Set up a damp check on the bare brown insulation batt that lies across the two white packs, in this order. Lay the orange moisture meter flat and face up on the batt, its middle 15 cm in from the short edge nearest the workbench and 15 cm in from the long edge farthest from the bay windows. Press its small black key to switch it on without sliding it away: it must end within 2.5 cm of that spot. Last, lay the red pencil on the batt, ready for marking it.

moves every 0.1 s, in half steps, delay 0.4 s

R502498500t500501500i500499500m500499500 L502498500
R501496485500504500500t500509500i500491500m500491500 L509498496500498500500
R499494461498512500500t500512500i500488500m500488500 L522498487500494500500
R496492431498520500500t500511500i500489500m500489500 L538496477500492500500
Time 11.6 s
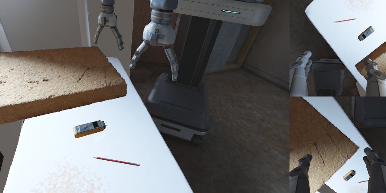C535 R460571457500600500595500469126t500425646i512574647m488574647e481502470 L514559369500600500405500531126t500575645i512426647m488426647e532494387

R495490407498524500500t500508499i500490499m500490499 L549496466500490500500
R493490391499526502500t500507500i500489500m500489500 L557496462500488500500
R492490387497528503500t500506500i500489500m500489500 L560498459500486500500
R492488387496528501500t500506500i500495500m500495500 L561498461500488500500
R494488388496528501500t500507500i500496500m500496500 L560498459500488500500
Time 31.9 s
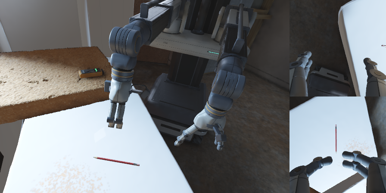C535 R489591338495598481492481402020t500480629i512518630m488518630e500531374 L560610338500600501400500497126t500575645i512426647m488426647e570545361

R500496502
hold
R500498502
R500502502
R500508502e500510500 L500496500e500502498
R500512500
R500518500500502500500e500522500 Le502504500
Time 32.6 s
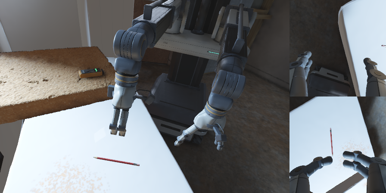C535 R491591333495598480489479403022t500480629i512519631m488519631e502531369 L560610338500600501400500497126t500575645i512426647m488426647e570545361

R500520500e500524500 L500494502e500502500
R502528501e500532500 Le500506502
R502528501e500532500 Le500502500
R500536502e500538500 Le500506500
R500540500e500542500 Le502508500
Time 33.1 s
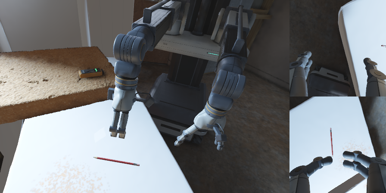C535 R491594333495598480489479403022t500480629i512519631m488519631e502534369 L560609338500600500400500497126t500575645i512426647m488426647e570545360

R500542500e500546500 Le500506500
R500542500e500544500 Le500506500
R500542502e500546502 Le500506498
R500544502e500546502 Le498508499
R500544502e500548502 Le500508498
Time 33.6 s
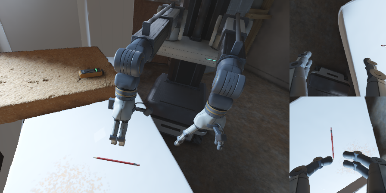C535 R491603333494598480489480403022t500480629i512519631m488519631e503543369 L560610338500600500400500497126t500575645i512426647m488426647e570547361

R500542500e500546500 Le500506498
R500540500e500544500 Le500508498
R500538500e500542500 Le500508498
R500536502e500542500 L500498500e500508498
R500532502e500538502 Le500508498
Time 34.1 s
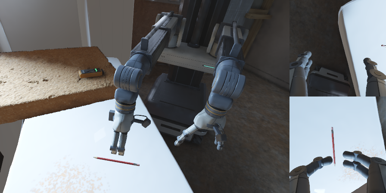C535 R491615333494598480489480403022t500480629i512519631m488519631e503555369 L560609338500600500400500497126t500575645i512426647m488426647e570548361

R500530500e500534500 Le500506498
R500526500e500528500 Le500506498
R500520500e500524500 Le500504498
R500516502
R500508502 L500500502
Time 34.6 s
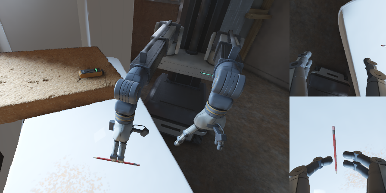C535 R491625333494598480489480403022t500480629i512519631m488519631e503566369 L560609338500600500400500497126t500575645i512426647m488426647e570550361

R500504502e500506502 Le500504500
hold
L500498500
hold
hold
